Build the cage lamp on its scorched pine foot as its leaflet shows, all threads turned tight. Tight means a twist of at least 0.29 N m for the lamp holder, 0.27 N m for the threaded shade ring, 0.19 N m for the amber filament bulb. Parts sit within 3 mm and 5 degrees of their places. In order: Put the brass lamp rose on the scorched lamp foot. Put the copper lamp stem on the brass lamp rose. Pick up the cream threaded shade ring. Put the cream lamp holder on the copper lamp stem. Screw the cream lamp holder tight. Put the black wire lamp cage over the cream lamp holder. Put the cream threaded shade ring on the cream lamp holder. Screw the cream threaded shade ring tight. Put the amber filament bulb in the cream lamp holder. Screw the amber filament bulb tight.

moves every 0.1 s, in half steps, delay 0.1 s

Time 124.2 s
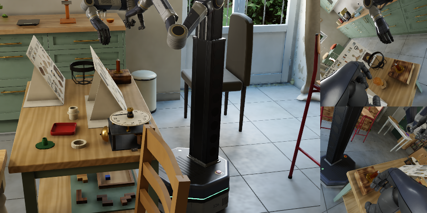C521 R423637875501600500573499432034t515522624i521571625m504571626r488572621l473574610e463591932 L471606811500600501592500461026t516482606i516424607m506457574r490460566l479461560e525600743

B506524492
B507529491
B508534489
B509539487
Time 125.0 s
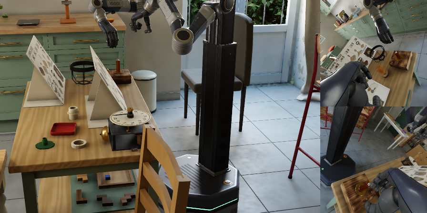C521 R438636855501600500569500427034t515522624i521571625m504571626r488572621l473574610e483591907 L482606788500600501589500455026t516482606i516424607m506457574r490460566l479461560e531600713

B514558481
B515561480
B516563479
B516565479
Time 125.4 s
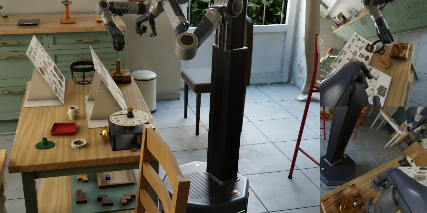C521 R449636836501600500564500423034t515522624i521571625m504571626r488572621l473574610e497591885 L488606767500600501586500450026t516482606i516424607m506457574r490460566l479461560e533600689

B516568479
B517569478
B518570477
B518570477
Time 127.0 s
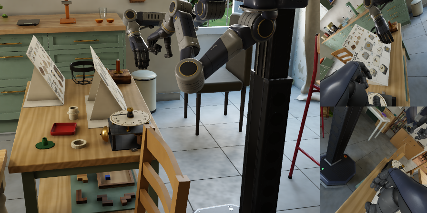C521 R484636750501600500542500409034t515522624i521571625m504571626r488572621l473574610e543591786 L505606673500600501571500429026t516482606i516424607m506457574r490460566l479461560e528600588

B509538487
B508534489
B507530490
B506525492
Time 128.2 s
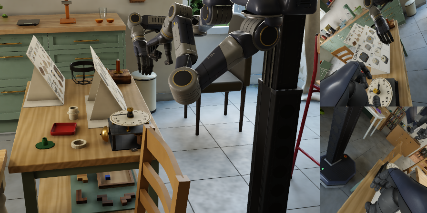C521 R489637731501600500537500407034t515522624i521571625m504571626r488572621l473574610e549591766 L505606653500600501566500425026t516482606i516424607m506457574r490460566l479461560e523600569

hold
R502502498 L502504498
R502514500e498514500 L504514501e500514500
R502528500e498530500 L504528499e498530500
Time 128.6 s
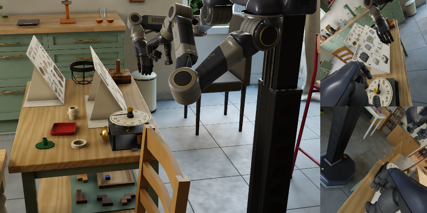C521 R489637731501600500537500407034t515522624i521571625m504571626r488572621l473574610e549593766 L505607653500600501566500425026t516482606i516424607m506457574r490460566l479461560e524601568

R502540498e498542500 L502540498e500542500
R502548498e498546498 L500548498e504548499
R503548496e498544498 L502548498e504546499
R502540498e498540500 L505542497e502542498
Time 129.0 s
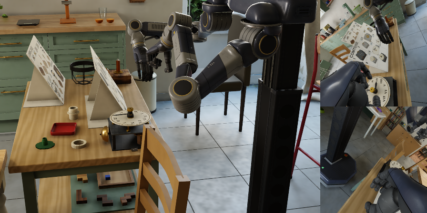C521 R489647731501600500537500407034t515522624i521571625m504571626r488572621l473574610e549602765 L504617653501600501566500425026t516482606i516424607m506457574r490460566l479461560e524611568

R504536499e498538500 L505538497e500540500
R504538499e498540500 L502540498e500540500
R502538498e498540500 L502538498e500540502
R500538498e496540499 L502538498e500540500
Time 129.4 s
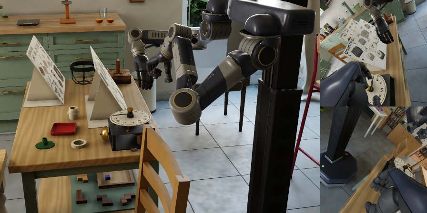C521 R489656731501600500537500407034t515522624i521571625m504571626r488572621l473574610e549611765 L505626653500600501566500425026t516482606i516424607m506457574r490460566l479461560e524620568

R502536498e498540500 L502536498e498538500
R502538498e498540500 L502540498e500540500
R502536498e498538500 L502536498e498538502
R502526498e498534502 L502526498e493530503
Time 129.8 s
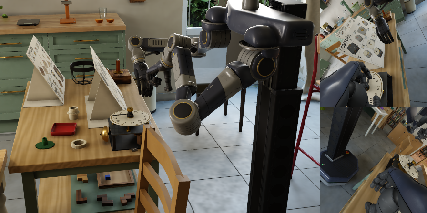C521 R489665731501600500537500407034t515522624i521571625m504571626r488572621l473574610e549620766 L505635653501600501566500425026t516482606i516424607m506457574r490460566l479461560e524629568

Re498518502 L502512498e493516503
hold
hold
hold
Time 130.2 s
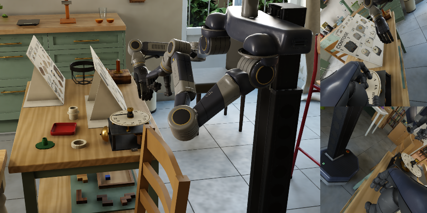C521 R489667731501600500537500407034t515522624i521571625m504571626r488572621l473574610e549622766 L505637653500600501566500425026t516482606i516424607m506457574r490460566l479461560e523631569

hold
hold
Rt500498501i501504501m500501500
R502500498t500488502i501514502m500509501r500490496l500497499
Rt500476501i502524501m501521501r501477482l504480492
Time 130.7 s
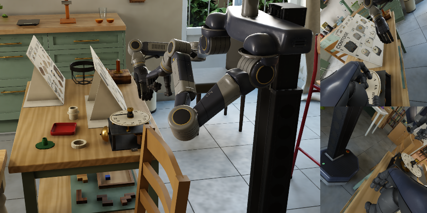C521 R489667731501600500537500407037t515521625i521574626m504572626r488572621l473574610e549623766 L505638653501600501566500425026t516482606i516424607m506457574r490460566l479461560e523631568

Rt500472499i502524499m502528501r502471462l506468475
Rt500477497i502520497m502525499r502480452l505472459
Rm501515498r501492470l502487461
Rl500499480
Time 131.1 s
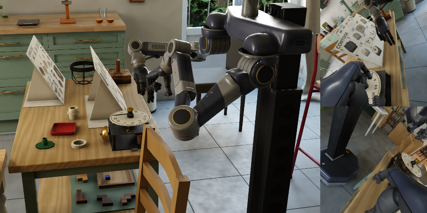C521 R489668731501600500537500407096t515489623i524604625m506604626r490540571l479538569e549623766 L505638653500600501566500425026t516482606i516424607m506457574r490460566l479461560e523631568

Rr500500498l501500494
R502498498t500502501i500496501m500498500r500501495l500500497 L502498498
R502484488500506500500t500510501i500493501m500489500l500500497 L506488487
R500466474500512500500t500512501i500493501m500488500 L511474469
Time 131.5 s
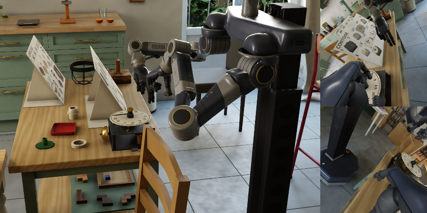C521 R489667731501600500536500407096t515489623i524603625m506605625r490540567l479539561e549623766 L505637652501600501566500425026t516482606i516424607m506457574r490460566l479461560e524631568

R498450451500520500500t500506501i500495500m500495500 L517466444500498500500
R493440430500528500500i500496500m500496500e491490503 L523466421
R487436419500534500500i500496500m500498500e483484503 L526468405500498500500e537482423
R482436414500536502500t500499499e476484500 L529470401500496500500e548468407
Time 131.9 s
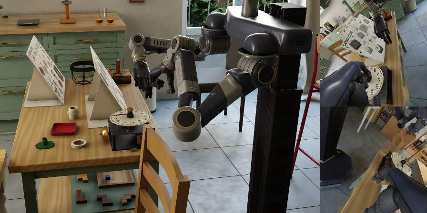C521 R487656719501600500519500402082t515498625i524595626m506595625r490540566l478539560e548620766 L508630639500600501567501426026t516482606i516424607m506457574r490460566l479461560e529629557

R478440411500540502500t500502499e470484499 L529472399e562468405
R474442413500544500500t500503500e464478498 L529474399498496500500e576470407
R470446414498548500500i500499500m500498500e456472495 L529476399e586482421
R466450413498552502500t500501500i500500499m500499500e450464494 L529478399500496498500e601486430
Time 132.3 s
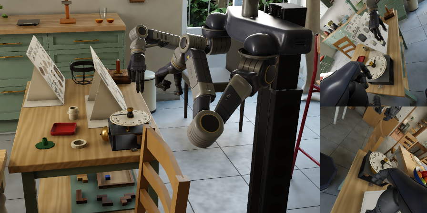C521 R480641697501600500483500401079t515499625i524593626m506593625r490540566l478539560e539615766 L515624614499600501570501428026t516482606i516424607m506457574r490460566l479461560e545623537

R460452412500558502500t500504500i500499500m500498500l501500499 L529480399500496498500e607484439
R456454414500562500500t500501500i500501500m500501500l501500500 L529480399498496498500e610484449
R449460415500564500500 L529480399498494498500e616482458
R445466416500566502500 L529482399500494500500e618484473
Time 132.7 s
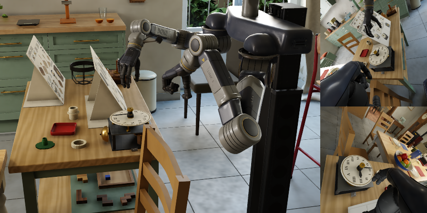C521 R470632678502600500441501419077t515501625i524593625m506593625r490540566l479539560e524601762 L521619592500600500572500431026t516482606i516424607m506457574r490460566l479461560e570620525

R441472417500568502500t500499500 L529482399500494500500e612488486
R434480420500570502500 L529484399e607480493
R428488423500568502500 L527484401498496500500e587486500
R423498426502568502500 L527486401500494500500e557500509
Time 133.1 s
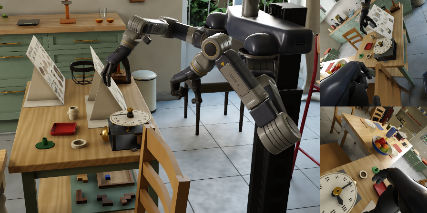C521 R458627661501600499412501453078t515500625i524593625m506593625r490540566l479539560e505586745 L526616572500600501575501433026t516482606i516424607m506457574r490460566l479461560e594618524

R420514432502566502500 L529486401e547504510
R421530436502562502500 L529488401498496498500e552484507
R426548447502560502500 L529490401e550476504
R430564458502556502500 L530492402498496500500e532484505
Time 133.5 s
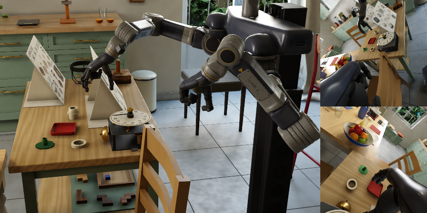C521 R441632646501600499400501499078t515500625i524593625m506593625r490540566l479539560e491584719 L532613549500600501577500436026t516482606i516424607m506457574r490460566l479461560e605616526

R438580467502552502500 L528496405e518492503
R449590477502548502500 L525500411498498500500
R460598487502542500500 L522506431
R471604493502540500500 L515512458
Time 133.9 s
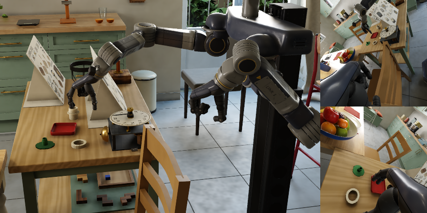C521 R428649638501600499407501536078t515500625i524593625m506593625r490540566l479539560e487594698 L538613528500600501578501437026t516482606i516424607m506457574r490460566l479461560e608615526

R480604499502536502500 L507510481498498500500
R487602504502532502500
R495582505500524500500e514542454
R499558506500514500500e510526465
